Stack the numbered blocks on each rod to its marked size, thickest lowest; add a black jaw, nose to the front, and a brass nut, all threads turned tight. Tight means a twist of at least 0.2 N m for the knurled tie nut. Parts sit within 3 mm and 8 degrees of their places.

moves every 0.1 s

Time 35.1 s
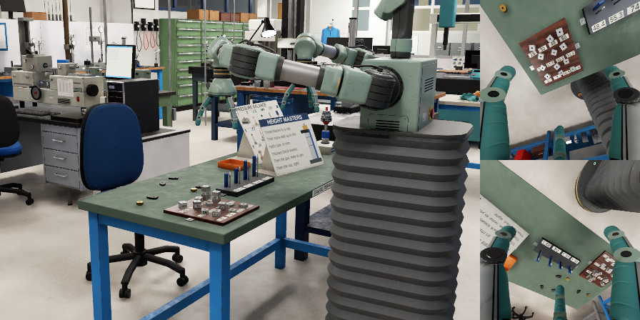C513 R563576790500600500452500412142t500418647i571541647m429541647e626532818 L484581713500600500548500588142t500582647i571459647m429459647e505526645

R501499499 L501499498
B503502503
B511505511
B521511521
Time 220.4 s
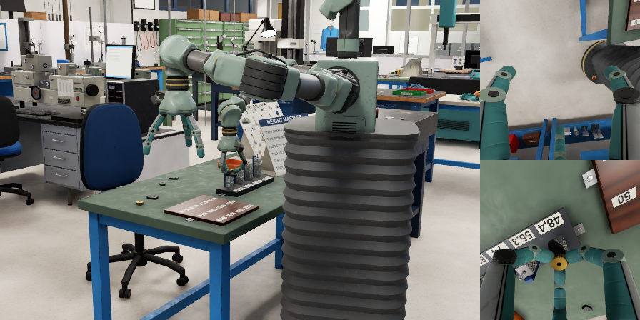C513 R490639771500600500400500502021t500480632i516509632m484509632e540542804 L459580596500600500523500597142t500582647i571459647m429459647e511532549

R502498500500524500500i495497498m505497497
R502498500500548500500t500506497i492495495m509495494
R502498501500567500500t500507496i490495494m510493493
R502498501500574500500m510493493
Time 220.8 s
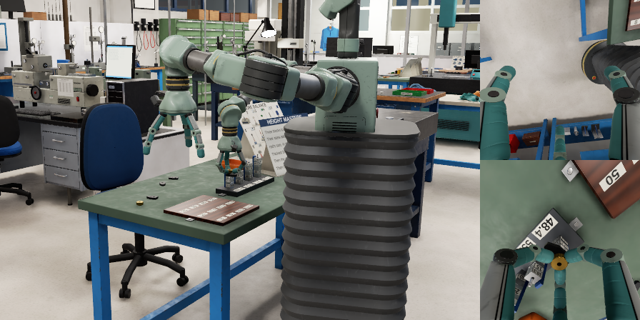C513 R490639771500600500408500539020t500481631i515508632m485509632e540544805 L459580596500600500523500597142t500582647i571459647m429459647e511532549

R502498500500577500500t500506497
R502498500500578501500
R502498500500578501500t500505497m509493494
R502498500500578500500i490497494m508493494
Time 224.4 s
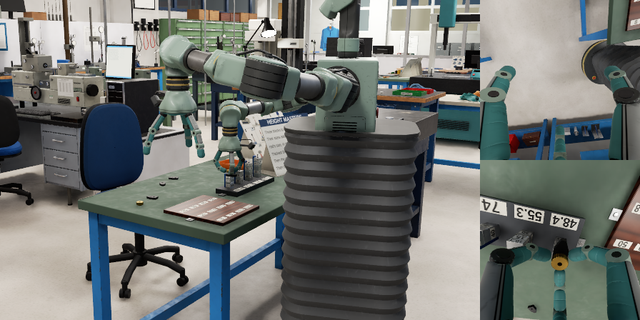C513 R491639770500600500422500437030t500477632i520511633m480511633e551571807 L459580596500600500523500597142t500582647i571459647m429459647e511532549

hold
Rm500501500
hold
R501498500500488500500
R501497500500465500500
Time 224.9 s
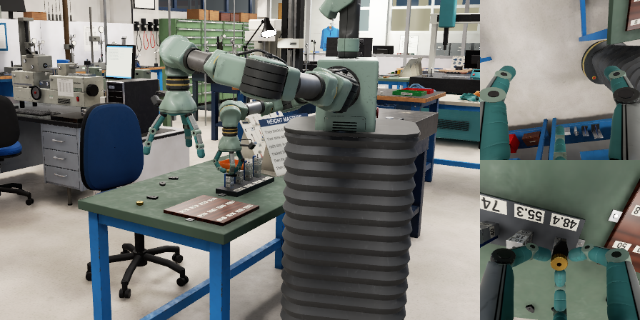C513 R491639770500600500426500433030t500477633i520511633m480512633e551571807 L459580596500600500523500597142t500582647i571459647m429459647e511532549

R501497501500444500500
R501497501500431500500
R502498500500426500500
R501499500500424500500
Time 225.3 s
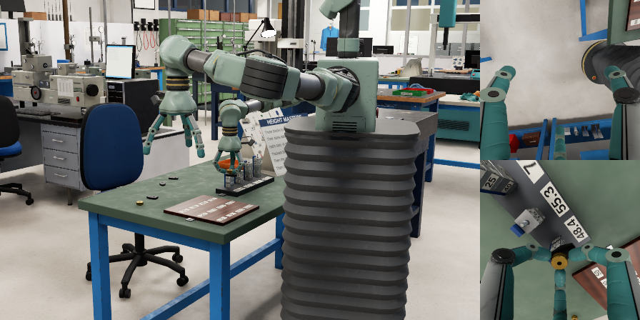C513 R491639770500600500480500402030t500477633i520511633m480512633e550567807 L459580596500600500523500597142t500582647i571459647m429459647e511532549

R501499500500424500500
R501499500500424500500
R501498500500423500500e493483500
R501498500500423500500
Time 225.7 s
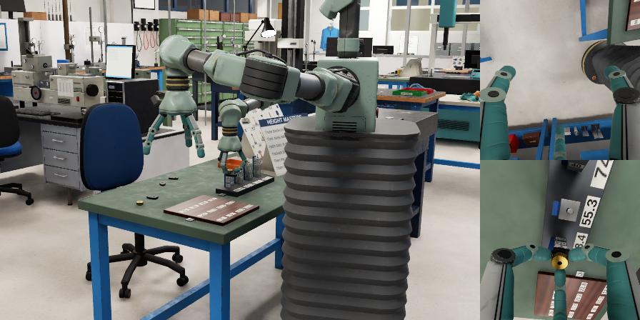C513 R491639770500600500568500427030t500477633i520511633m480512633e548562808 L459580596500600500523500597142t500582647i571459647m429459647e511532549

R501498500500423500500
R501499500500424500500
R501499501500424500500
R501499500499423500500
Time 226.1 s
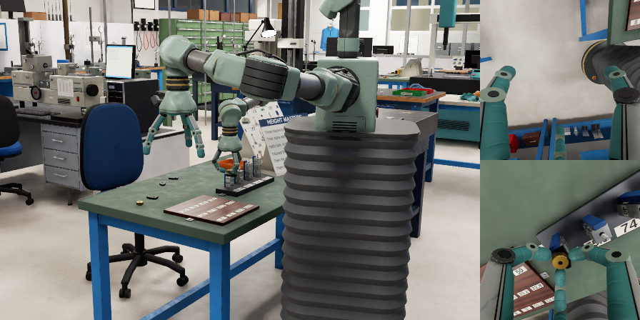C513 R491639770500600500600500502030t500477633i520511633m480512633e546557808 L459580596500600500523500597142t500582647i571459647m429459647e511532549

R501499501500423500500
R501499500500423500500
R502499500500424500500
R502498500500424500500
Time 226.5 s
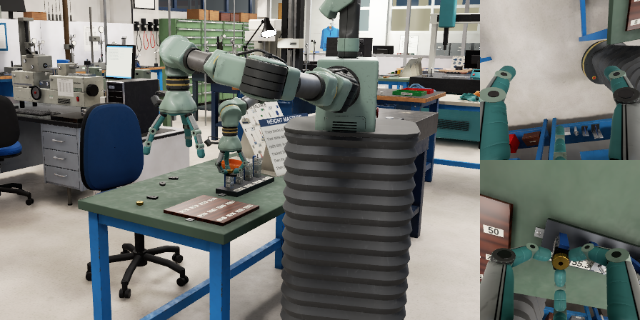C513 R491639770500600500565500576030t500477633i520511633m480512633e545553807 L459580596500600500523500597142t500582647i571459647m429459647e511532549

R501498501500423500500e491484496
R501499500500423500500
R501499500500423500500
R501499500500424500500
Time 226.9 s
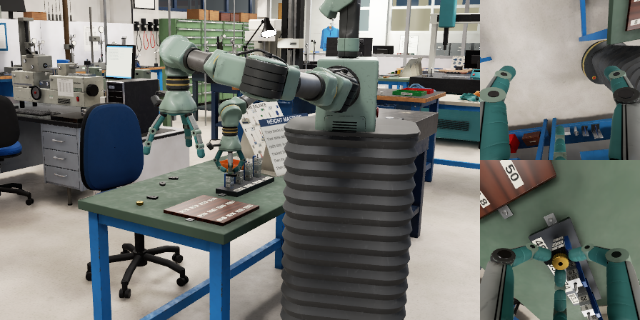C513 R491639770500600500486500599030t500477633i520511633m480512633e543549806 L459580596500600500523500597142t500582647i571459647m429459647e511532549

R501498500500424500500
R501499501500423500500
R501498500500423500500
R501499500500423500500
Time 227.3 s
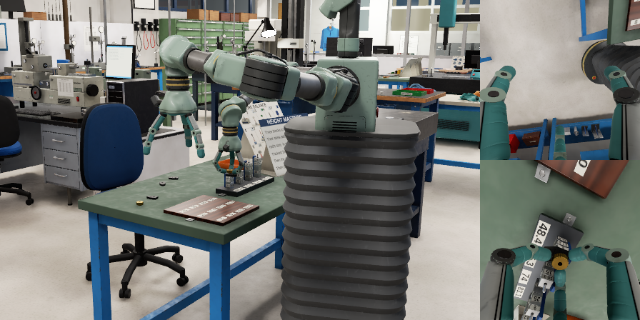C513 R491639770500600500416500555030t500477633i520511633m480512633e541545806 L459580596500600500523500597142t500582647i571459647m429459647e511532549

R501499500500437500500t500505500i496497500m504497500
R501499500500460500500
R501499501500495500500t500505500i496498500m504497500
R501499500500531500500t500501498i498499498m503499498
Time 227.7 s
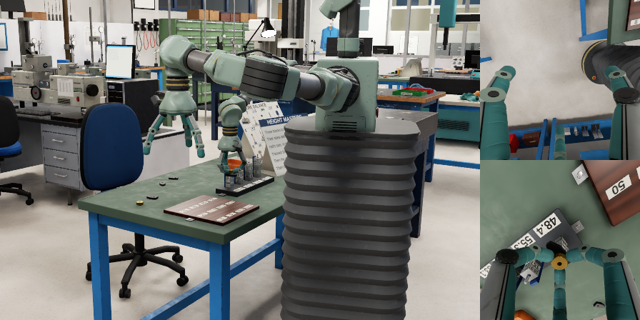C513 R491639770500600500402500520022t500481633i516509633m483510633e540543805 L459580596500600500523500597142t500582647i571459647m429459647e511532549

R501499500500557500500t500504496i494497495m507497495
R501499500500572500500i493497495m507496494
R502499500500577500500t500505497i493497496m507494495
R502498500500579500500i493497496m507493495
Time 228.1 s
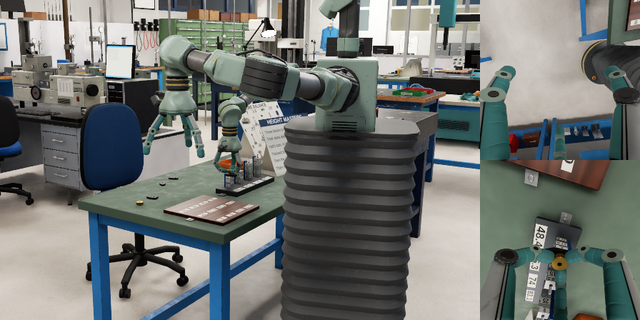C513 R491639771500600500443500582020t500482631i515508631m485510631e542546806 L459580596500600500523500597142t500582647i571459647m429459647e511532549

R502498500500580500500t500506497i492496495m508493494e502511501
R502498500500581500500
R502498500500581500500t500505497
R502498499500580500500
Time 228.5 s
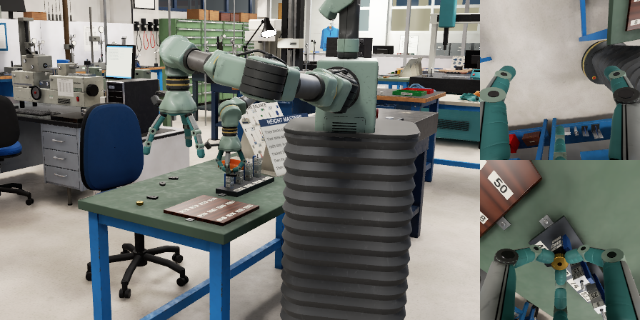C513 R491639771500600500516500599019t500482631i515508631m485510631e543550807 L459580596500600500523500597142t500582647i571459647m429459647e511532549

R501498499500580500500
R501498499500580500500
R501498499500580500500
R501498499501580500500
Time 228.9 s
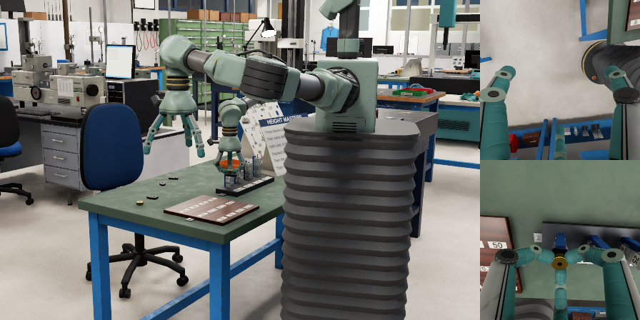C513 R491639771501600499592500540019t500482631i515508631m485510631e545554807 L459580596500600500523500597142t500582647i571459647m429459647e511532549

R501498499501580500500m507492494
R501498499501580500500
R501498499500580501500
R501498499500580501500e503513499
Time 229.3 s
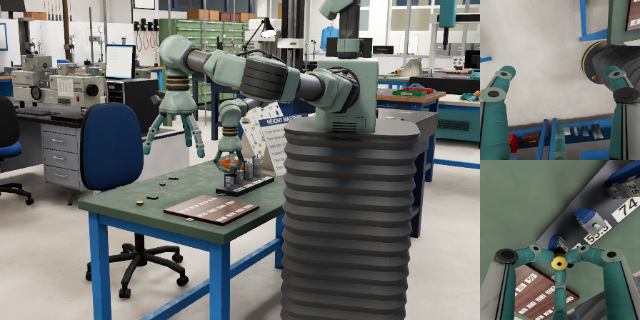C513 R491639771500600500589500455019t500482631i515508631m485509631e547559808 L459580596500600500523500597142t500582647i571459647m429459647e511532549

R500498499500580500500
R500498500500580500500
R500498500500581500500
R500498500500581500500
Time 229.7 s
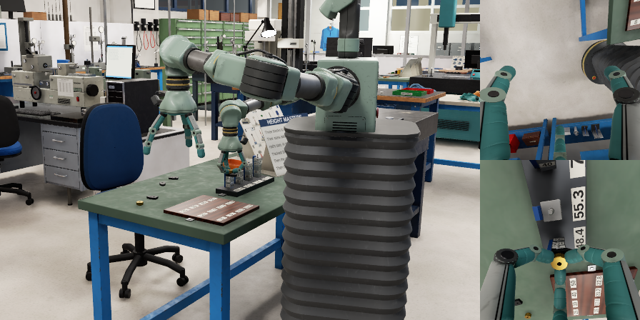C513 R491639770500600500522500402019t500482632i515508631m485509631e549564808 L459580596500600500523500597142t500582647i571459647m429459647e511532549

R501498500500580500500
R501498500500580500500
R501498500500580500500
R501498500500580500500i492497496
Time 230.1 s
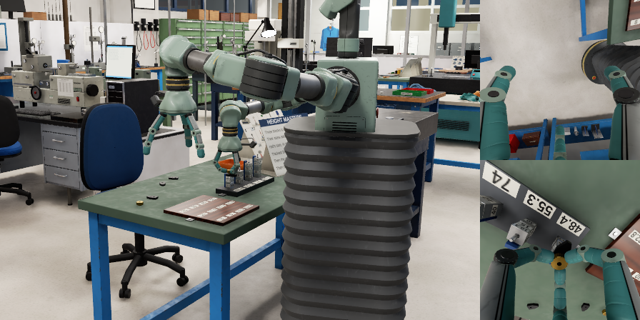C513 R491639770500600500438500421019t500482632i515508631m485509631e551569807 L459580596500600500523500597142t500582647i571459647m429459647e511532549

R501498500500567500500t500503498i496499498m504496497
R501498500500544500500t500501500i500499500m501500500
R501498500500523500500t500499500i501501500m499501500
Rt500497500i502501500m498501500
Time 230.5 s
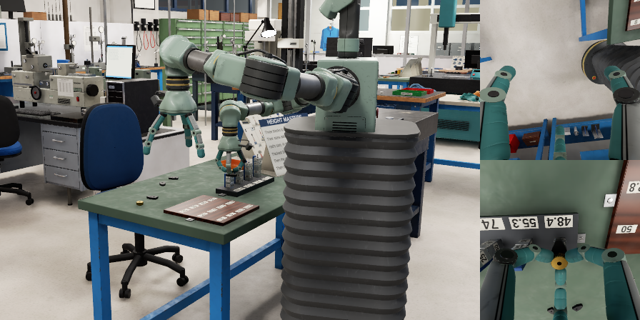C513 R491639770500600500409500460022t500480632i517508632m484510632e551573806 L459580596500600500523500597142t500582647i571459647m429459647e511532549

Ri502502499m497501499
hold
Rt500499500i502501500
Ri502501501m499500501
R502499501500495500500i501502501m499500501
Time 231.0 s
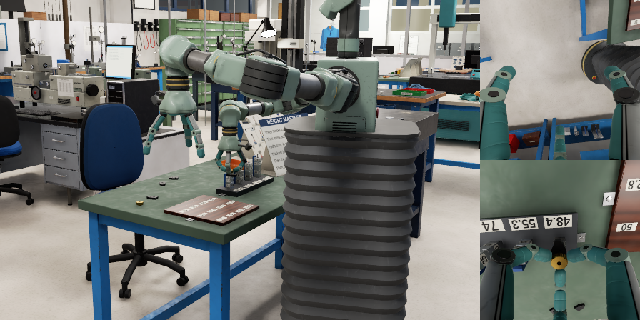C513 R491639770500600500408500461027t500478632i518510631m481511631e551573806 L459580596500600500523500597142t500582647i571459647m429459647e511532549

R502499501500475500500t500499501i501502501e496491501
R501499501500452500500i501501501
R501499500500434500500
R501499500500425500500
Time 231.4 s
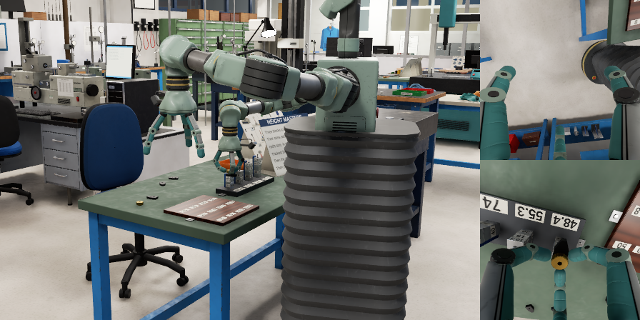C513 R491639771500600500424500435029t500477633i519511632m481511632e551570807 L459580596500600500523500597142t500582647i571459647m429459647e511532549

R501499500500422500500
R501498500500420500500
R501498500500420500500
R501498500500420500500
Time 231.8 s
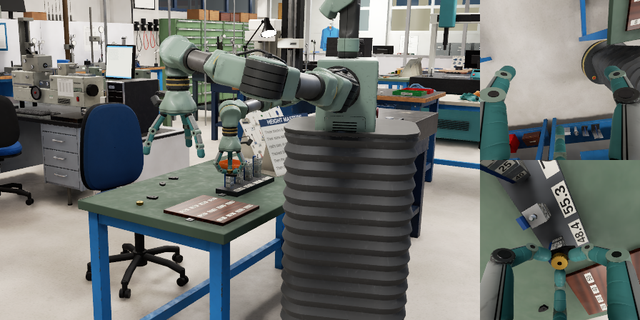C513 R491639770500600500510500401029t500477633i520511632m481511632e549565807 L459580596500600500523500597142t500582647i571459647m429459647e511532549

R501499500500420500500
R501499500499420500500
R501499500499420500500
R501499500500421500500e492482499
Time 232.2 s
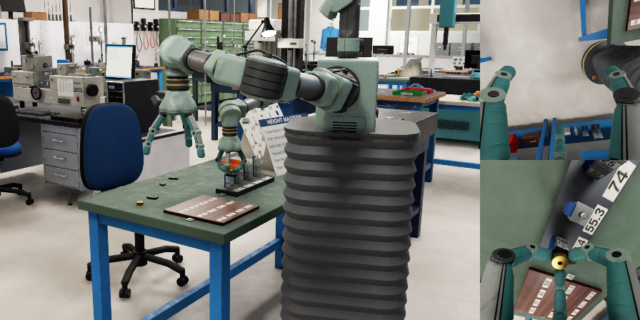C513 R491639770500600500583500445029t500477633i520511632m481511632e548560808 L459580596500600500523500597142t500582647i571459647m429459647e511532549

R502499500500421500500
R501498500500420500500
R501498500500420500500
R501498501500420500500
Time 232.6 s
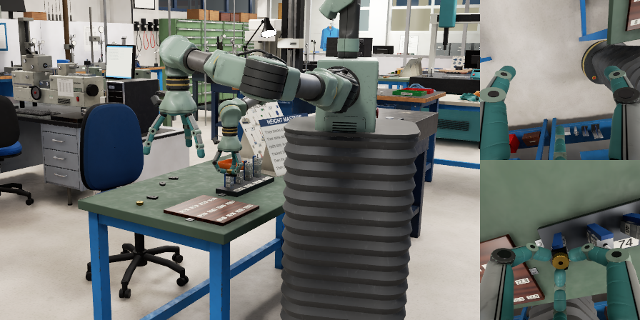C513 R491639770500600500596500529029t500477633i520511632m481511632e545555807 L459580596500600500523500597142t500582647i571459647m429459647e511532549

R501499501500420500500
R502499501500420500500
R502499500499420500500
R501499500499420500500
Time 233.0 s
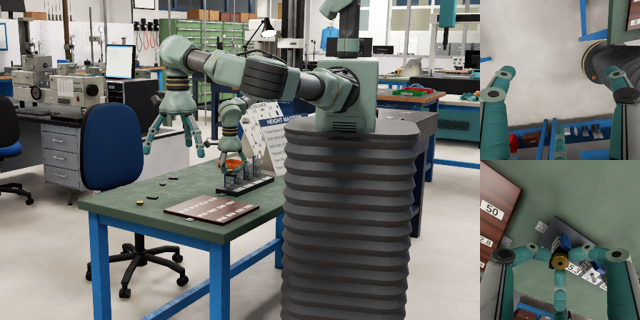C513 R491639771500600500538500592029t500477633i520511632m481511632e544551807 L459580596500600500523500597142t500582647i571459647m429459647e511532549

R501499500500421500500
R501499500500421500500
R501498500500420500500
R501499500500420500500
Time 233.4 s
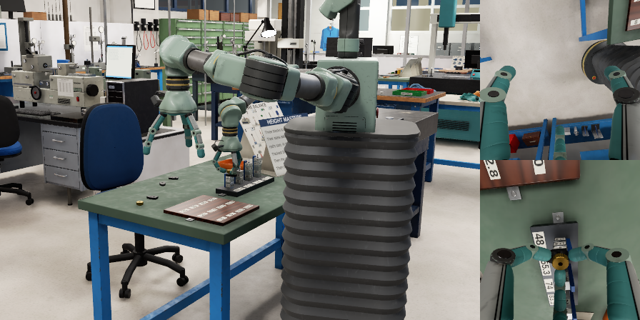C513 R491639770500600500454500589029t500477633i520511632m481511632e542547806 L459580596500600500523500597142t500582647i571459647m429459647e511532549

R501498500500420500500
R501499500500424500500t500505500i497498501m503498501e491487494
R501498500500446500500i496498501m504498501
R501499500500474500500t500505500i496498500m504498500
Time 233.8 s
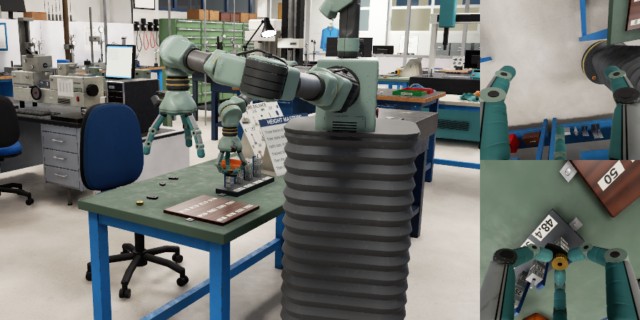C513 R491639770500600500404500527024t500480633i518510633m482510633e540543805 L459580596500600500523500597142t500582647i571459647m429459647e511532549

R501499500500513500500t500500499i498499498m502499498
R501499500500545500500t500502497i496498496m505497496
R501499501500567500500t500503497i496498496m506497495
R502499501500577500500t500504497i495498496m506495495
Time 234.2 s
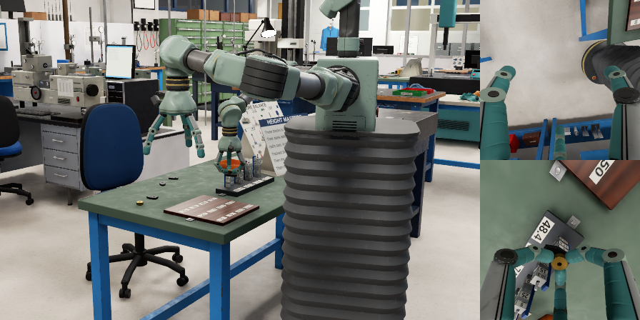C513 R491639770500600500416500554021t500481631i516508631m484510632e541544805 L459580596500600500523500597142t500582647i571459647m429459647e511531549

R502499500500580500500t500504498i494498497m506495495
R502498500500581500500t500505497m507494495
R502498500500581501500i492497496m508493494
R502498500500581501500
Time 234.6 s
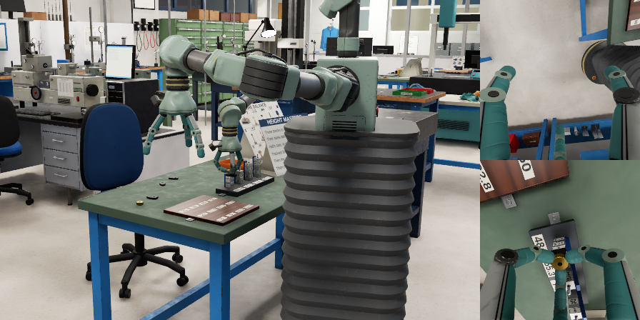C513 R491639771501600500489500599020t500482631i516508631m485510631e543549806 L459580596500600500523500597142t500582647i571459647m429459647e511531549

R501498500500581500500m507493495e504511502
R501498499500581500500
R501498499500581500500t500505497
R501498499500581500500
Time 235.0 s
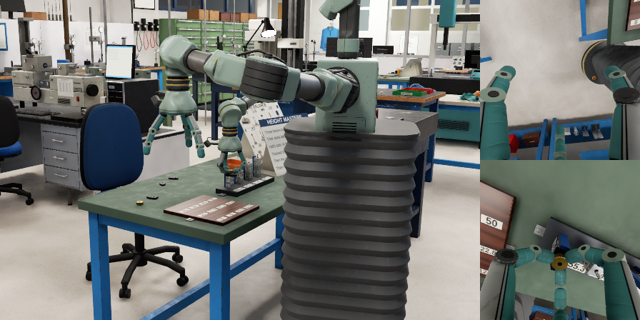C513 R491639771500600500562500578020t500482631i516508631m485510631e545553807 L459580596500600500523500597142t500582647i571459647m429459647e511532549

R501498499500581500500
R501498499500581500500
R501498499500581500500
R501498499500580500500
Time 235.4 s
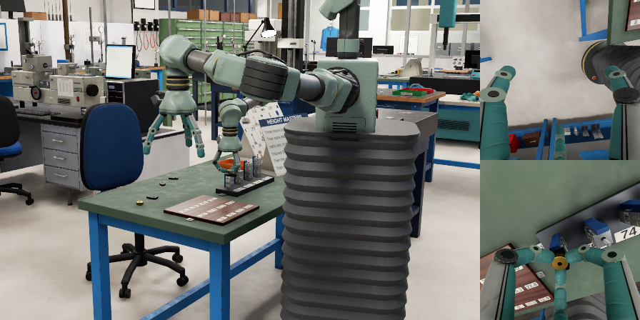C513 R491639771500600500600500501020t500482631i516508631m485510631e547558808 L459580596500600500523500597142t500582647i571459647m429459647e511532549

R501498499500580500500
R501499499500581500500
R501499499500581500500e502513498
R501499500500581500500
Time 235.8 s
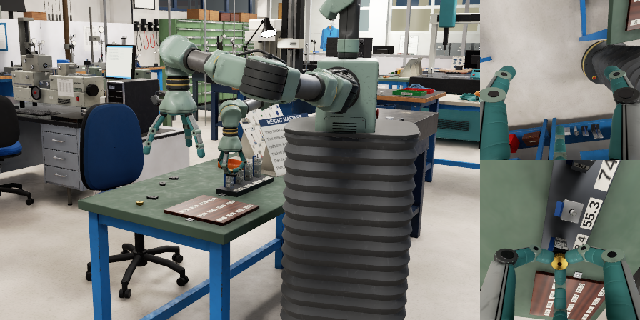C513 R491639771500600500555500416020t500482631i516508631m485509631e549563808 L459580596500600500523500597142t500582647i571459647m429459647e511532549

R501498500500581500500
R501498500500581500500m506493495
R501498500500581500500
R501499500500581500500
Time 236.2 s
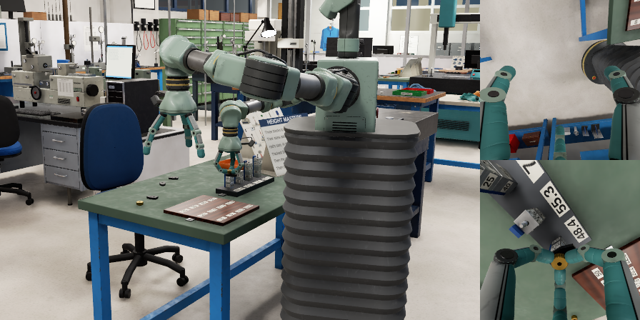C513 R491639770500600500480500402020t500482631i515508631m484509631e550567807 L459580596500600500523500597142t500582647i571459647m429459647e511532549

R501499500500581500500
R501499500500577500500t500504498i495498498m505495496
R501499500500557500500t500501499i498499499m502498499
R501499500500533500500t500499500i501500500m499500500
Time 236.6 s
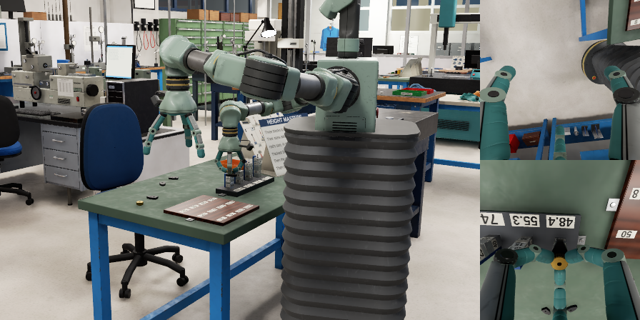C513 R491639770500600500409500458020t500481631i515508631m484509632e551573806 L459580596500600500523500597142t500582647i571459647m429459647e511532549

Rt500498500i502501500m498501500
Rt500497500i502502500m498501500
hold
Rt500499500
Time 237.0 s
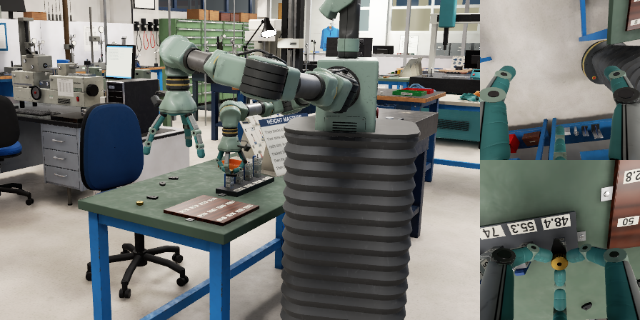C513 R491640770500600500405500470026t500478631i518510631m482511632e551574806 L459580596500600500523500597142t500582647i571459647m429459647e511532549

Rt500499500i501501500m499501500
Rt500499501i502501501
R501498500500488500500i502501501m499501500
R501498500500466500500i501501501
R501497501500445500500
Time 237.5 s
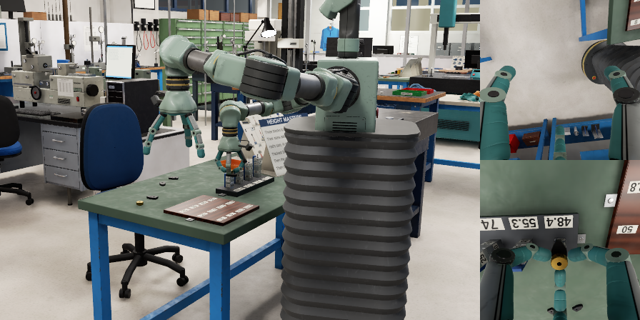C513 R491639770500600500412500452029t500477632i519511632m481511632e551573806 L459580596500600500523500597142t500582647i571459647m429459647e511532549

R501498501500432500500
R501498500500427500500
R501499500500425500500e493482502
R502499500500425500500
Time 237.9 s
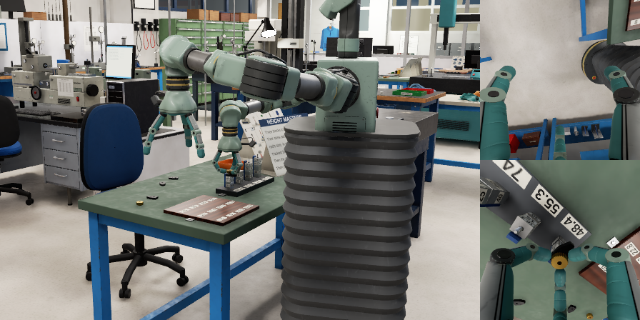C513 R491639770500600500473500404029t500477632i519511632m481512632e550568807 L459580596500600500523500597142t500582647i571459647m429459647e511532549

R501499500500425500500
R501498500500425500500
R501498500500424500500
R501499500500424500500
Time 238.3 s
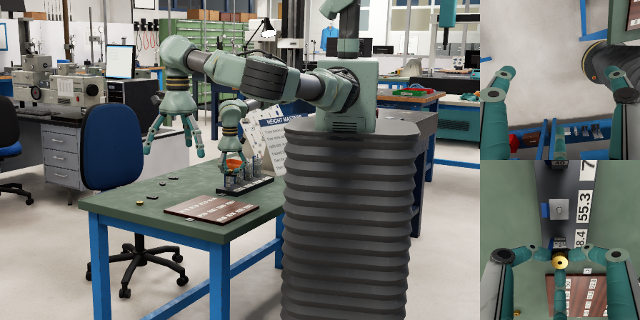C513 R491639770500600500553500415029t500477632i519511632m481512632e548563808 L459580596500600500523500597142t500582647i571459647m429459647e511532549

R501499500500424500500
R501499500500425500500
R502499500500425500500
R501498500500425500500
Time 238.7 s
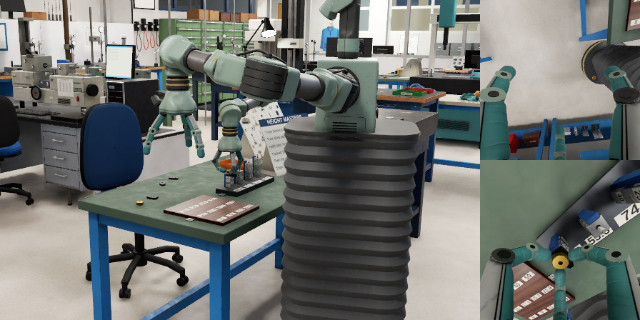C513 R491639770500600500598500482029t500477632i519511632m481512632e547559808 L459580596500600500523500597142t500582647i571459647m429459647e511532549

R502498500500425500500e492483498
R501499500500424500500
R501499501500424500500
R501499501500424500500
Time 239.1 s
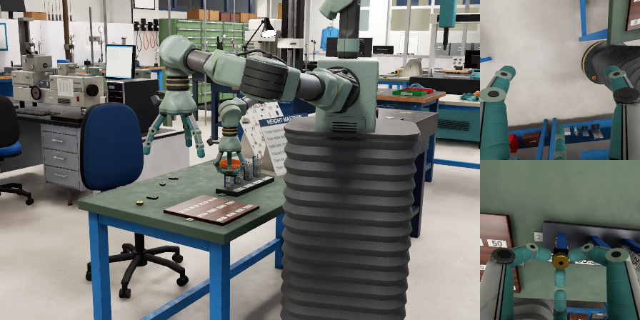C513 R491639770500600500579500561029t500477632i519511632m481512632e545554807 L459580596500600500523500597142t500582647i571459647m429459647e511532549

R501498501500425500500
R501499500500425500500
R501499500500425500500
R501499500500425500500
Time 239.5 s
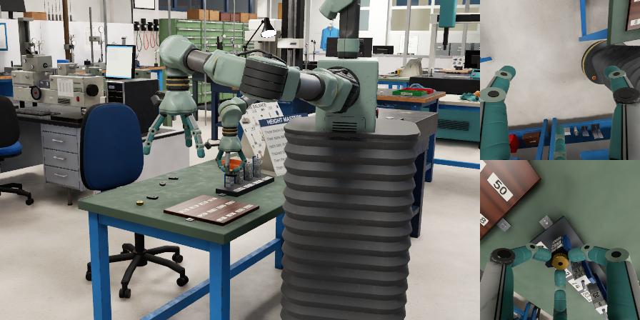C513 R491639770500600500508500600029t500477632i519511632m481512632e543550807 L459580596500600500523500597142t500582647i571459647m429459647e511532549

R501499500500425500500
R501498500500424500500
R502499500500424500500
R502498500500424500500
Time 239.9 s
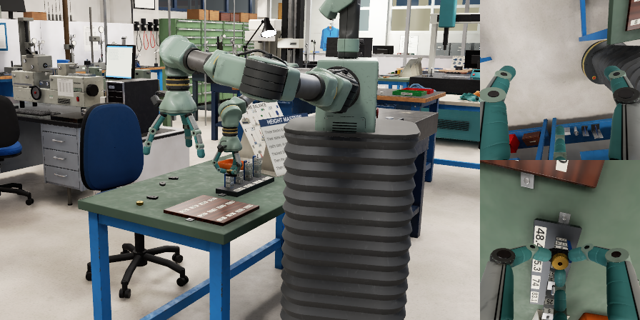C513 R491639770500600500432500573029t500477632i519511632m481512632e542546806 L459580596500600500523500597142t500582647i571459647m429459647e511532549

R501499500500425500500
R501499500500438500500t500505500i496498500m504498500
R501499500500461500500
R501499501500495500500t500505500i496498500m504498500
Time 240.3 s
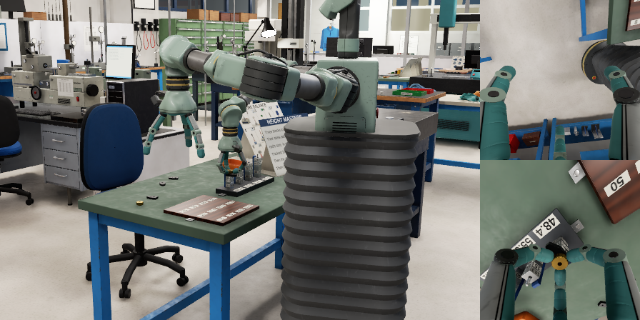C513 R491639770500600500402500519023t500481633i517510632m483510632e540543805 L459580596500600500523500597142t500582647i571459647m429459647e511532549

R501499500500531500500t500500499i499500499m501499499e498504499
R501499500500558500500t500501498i497498497m504498497
R501499500500573500500t500504497i494497495m506496495
R502499500500578500500m506495495
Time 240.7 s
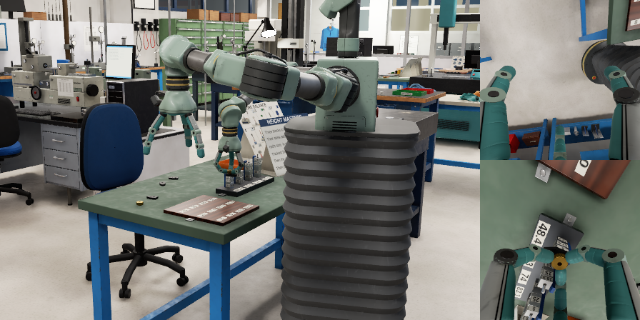C513 R491639770500600500422500563021t500481631i515509631m484511632e541545805 L459580596500600500523500597142t500582647i571459647m429459647e511532549

R502499500500580500500t500505497i494497496m506494495
R502498500500581500500t500505497i493496496m507494495
R502498500500581500500i492496496
R502498500500581500500
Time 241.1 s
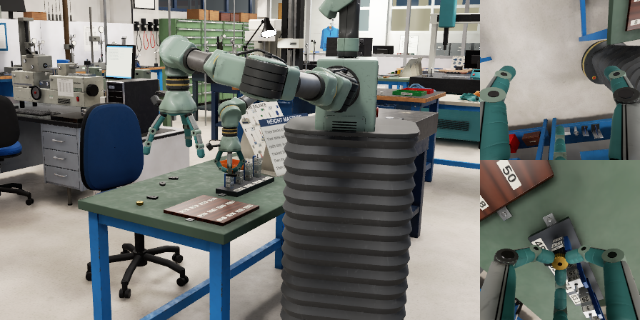C513 R491639771500600500499500600020t500482631i515509631m485510631e543549807 L459580596500600500523500597142t500582647i571459647m429459647e511532549

R502498500500581500500m507494495e503512501
R502498499500581500500
R502498499500581500500
R501498499500581500500m507494495
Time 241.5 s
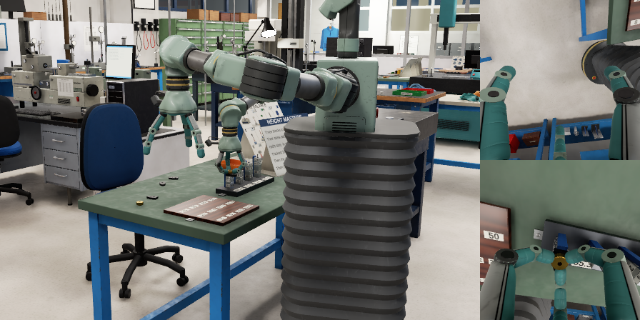C513 R491639771500600500584500555020t500482631i515508631m485510631e545553807 L459580596500600500523500597142t500582647i571459647m429459647e511532549

R501498499500581500500
R501498499501581500500
R501498499501581500500
R501498499500581500500
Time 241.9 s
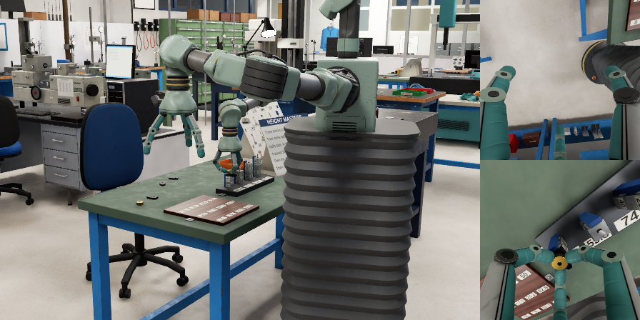C513 R491640771500600500595500469020t500482631i515508631m485509631e547558808 L459580596500600500523500597142t500582647i571459647m429459647e511532549

R501499499500581500500
R501498499500581500500
R500498499500581500500e502513498
R500498499500580500500
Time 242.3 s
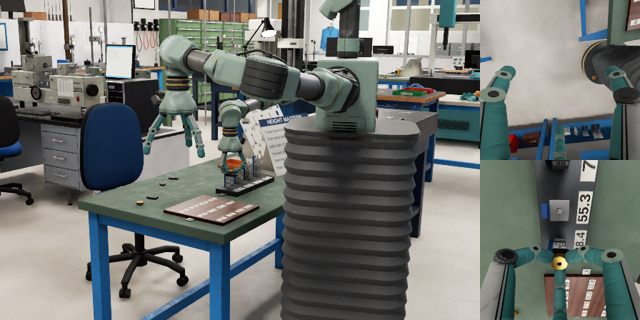C513 R491640771500600500536499407019t500482631i515508631m485509631e549563808 L459580596500600500523500597142t500582647i571459647m429459647e511532549

R500498500500580500500
R500499500501581500500
R501499500501581500500
R501499500501581500500
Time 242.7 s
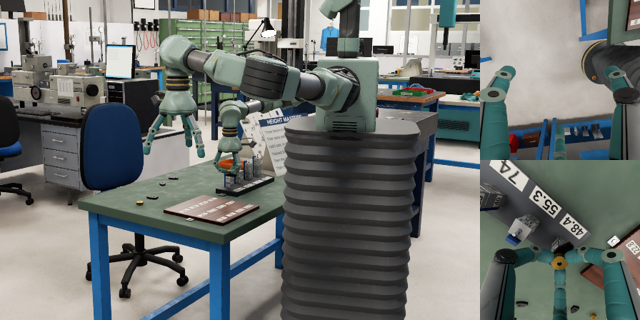C513 R491640770500600500460500408019t500482631i515508631m484509631e550568807 L459580596500600500523500597142t500582647i571459647m429459647e511532549

R501499500500581500500
R501499500500568500500t500503499i496498498m504497498
R501498500500545500500t500501500i500500501m501500500
Rt500498500i501501500m499501500
